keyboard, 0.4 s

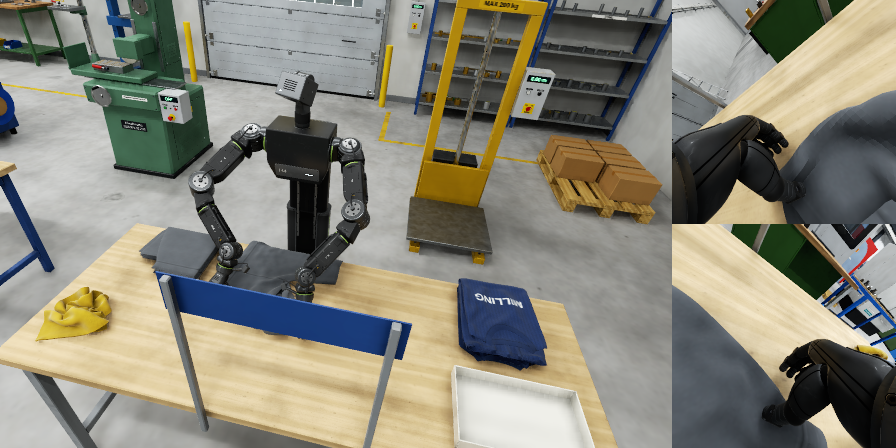R -367 1129 1021, 4 100 5, -55 6 -83, 48, tips 12 9 105, 18 69 105, 3 70 106, -11 70 103, -23 72 92. L -51 1129 897, -1 100 6, -7 -6 100, 48, tips 12 -9 105, 18 -70 105, 3 -70 105, -11 -70 103, -23 -71 92. Base. Camera 1155, 4 58 81, 100 -7 0

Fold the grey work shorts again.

R> f3 L> d1 f3 x1
